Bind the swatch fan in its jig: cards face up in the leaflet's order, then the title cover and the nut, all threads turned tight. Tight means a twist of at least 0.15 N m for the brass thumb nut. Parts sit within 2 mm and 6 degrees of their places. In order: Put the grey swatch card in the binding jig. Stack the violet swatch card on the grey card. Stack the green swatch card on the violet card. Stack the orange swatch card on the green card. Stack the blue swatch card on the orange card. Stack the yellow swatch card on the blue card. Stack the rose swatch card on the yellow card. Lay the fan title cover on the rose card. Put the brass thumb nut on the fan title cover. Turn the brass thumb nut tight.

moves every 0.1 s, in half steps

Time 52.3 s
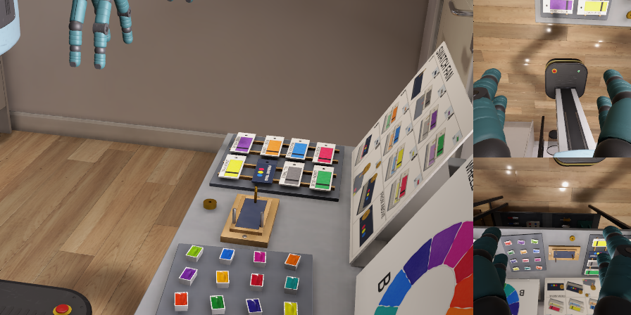C526 R447577491500600500516500599112t519434631i519566631m481566631r481434631e387535445 L474572579500600500484500401112t519566631i519434631m481434631r481566631e433529643

R499498501 L499500501
B503499500
B511497500
L500500500 B522494500
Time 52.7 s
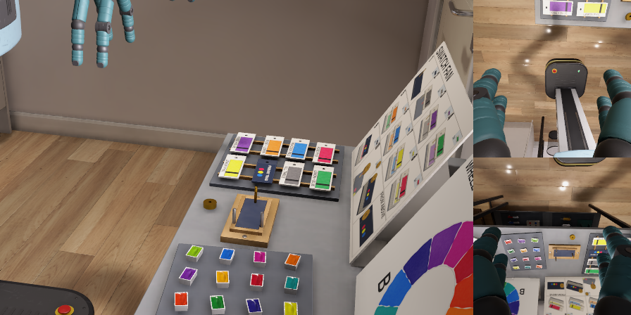C526 R449576490500600500516500599112t519434631i519566631m481566631r481434631e389535445 L476571578501600500484500401112t519566631i519434631m481434631r481566631e435529642

B533491500
B541489500
B547487500
R497500500 B551487500
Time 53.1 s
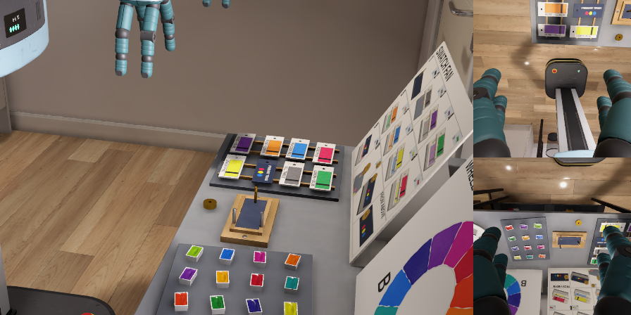C526 R467577481500600500517500599112t519434631i519566631m481566631r481434631e405535438 L494572570500600500484500401112t519566631i519434631m481434631r481566631e450530634

B551487500
B548487500
B544488501
B537490500
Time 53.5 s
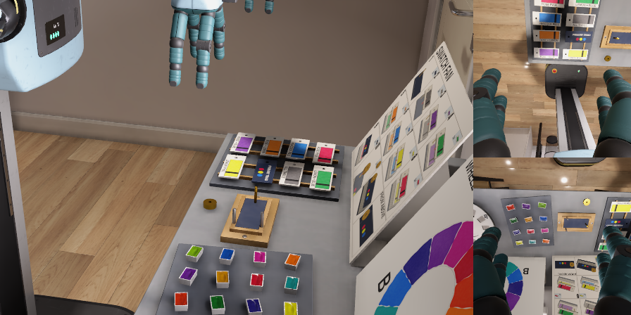C526 R486577473500600500516500599112t519434631i519566631m481566631r481434631e424535428 L513572561500600500484500401112t519566631i519434631m481434631r481566631e469529626

B527493500
B517495500
hold
hold
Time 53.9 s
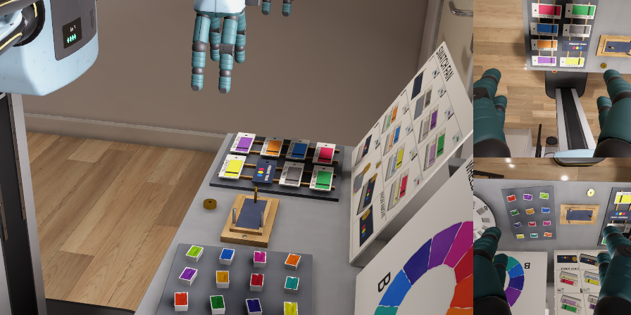C526 R492577470500600500516500599112t519434631i519566631m481566631r481434631e431535425 L519572558500600500484500401112t519566631i519434631m481434631r481566631e477529622

hold
hold
hold
hold
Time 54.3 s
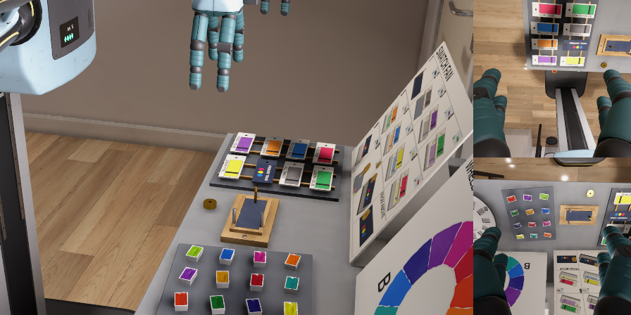C526 R491577470500600500516500599112t519434631i519566631m481566631r481434631e431535425 L518572559500600500484500401112t519566631i519434631m481434631r481566631e477529622

hold
hold
hold
hold
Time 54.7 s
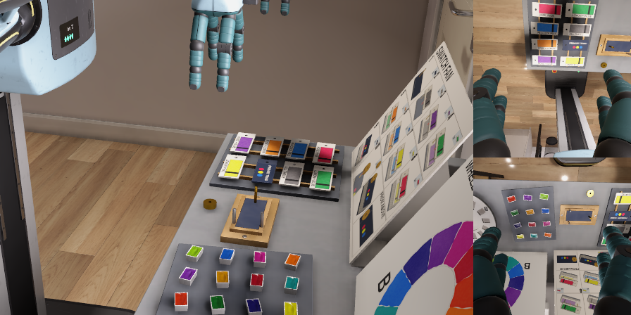C526 R491576470500600500516500599112t519434631i519566631m481566631r481434631e431535425 L518572559500600500484500401112t519566631i519434631m481434631r481566631e477529622

hold
R496500496 L496506490500512500500t500492500i500508500m500508500r500492500
R490498490 L494514477500526500500t500488500i500512500m500512500r500488500
R483498480 L489524459500538500500t500489500i500512500m500512500r500488500
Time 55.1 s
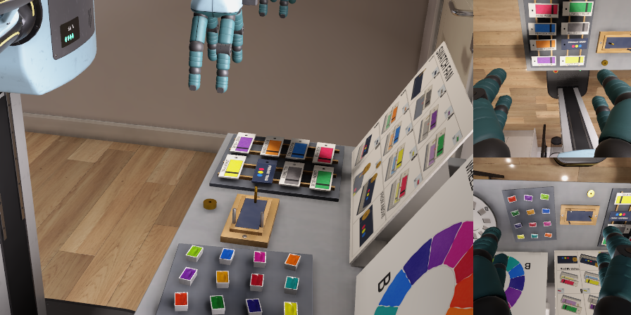C526 R491576470500600500516500599112t519434631i519566631m481566631r481434631e431536425 L518573557500600500476500403098t519557631i519442631m481442631r481558631e478530621

R480498472 L486536442500546500500t500489500i500511500m500511500r500489500
R475500465 L483550422500552500500t500489500i500511500m500511500r500489500
R474500461 L479560407499560499500t500489500i500511500m500511500r500489500
R473500459 L476568396497564500500t500490500i500511500m500511500r500489500
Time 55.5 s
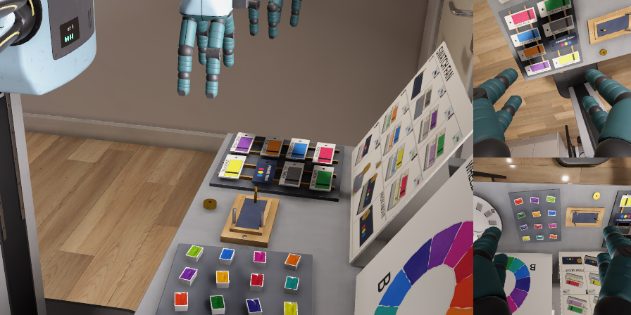C526 R487576464500600500516500599112t519434631i519566631m481566631r481434631e427538422 L516581544500600501448501414073t519544631i519455631m481455631r481545631e482532614

R470498459 L474572391497564500500t500496500i500507500m500507500r500493500e528526416
R470498459 L476574390497564500500t500483498i500525497m500525497r500475497
R470498459 L476576390499564499500t500496500i500506500m500506500r500494500
R471498461 L476576390499566499500t500501500i500498500m500498500r500502500
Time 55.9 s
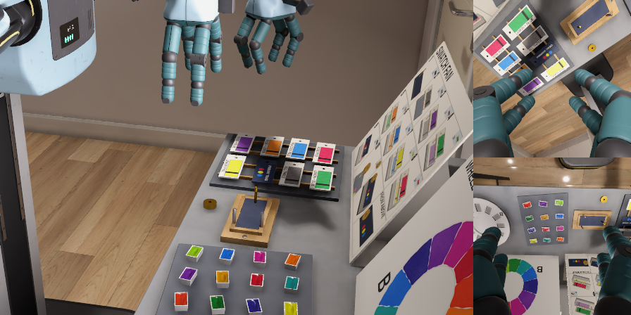C526 R483576457500600500516500599112t519434631i519566631m481566631r481434631e421542418 L512593526500600501421501438048t519533631i519469631m481469631r481531631e486537600

R471500461 L476578393497566500500
R471500461 L476578393497566500500
R471500461 L476580396497566500500
R471498461 L477582397497564500500
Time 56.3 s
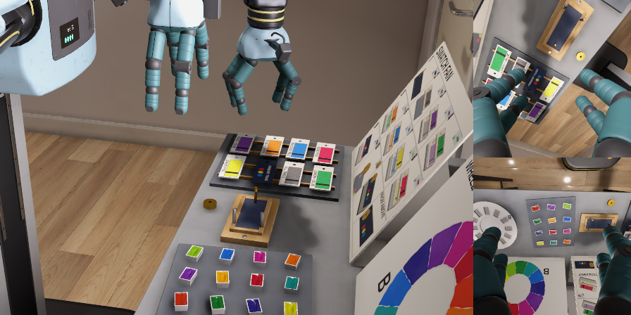C526 R478577450500600500516500599112t519434631i519566631m481566631r481434631e415546416 L509606508499600501404499471061t519539631i519462631m481461631r481539631e488545584

R471498461 L479584401497564497500
R471498461 L480578417497560497500
R474498464 L485568435497554497500
R478498471 L491554458497548497500
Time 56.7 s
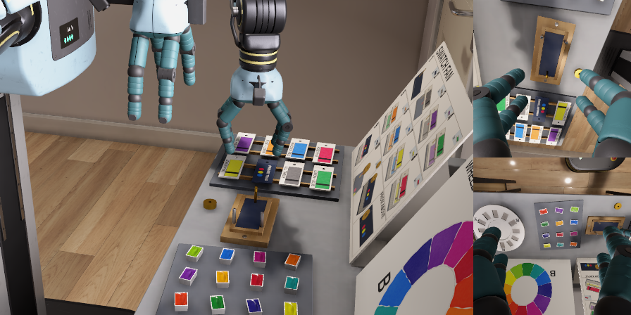C526 R474577443500600501516499599112t519434631i519566631m481566631r481434631e410550414 L506619495499600501400499504061t519539631i519461631m481461631r481539631e485554569

R483498480 L494540475499542499500
R489498489 L497524489499528499500
hold
hold
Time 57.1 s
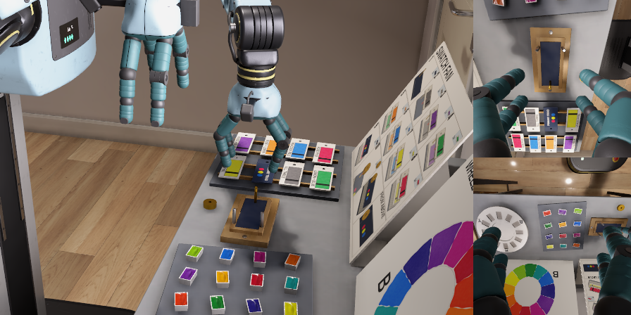C526 R473577441500600500516500599112t519434631i519566631m481566631r481434631e408552413 L506623492500600501402500519061t519539631i519461631m481461631r481539631e484558565

hold
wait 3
R496498504 L496498504
hold
R497496506 L497498506
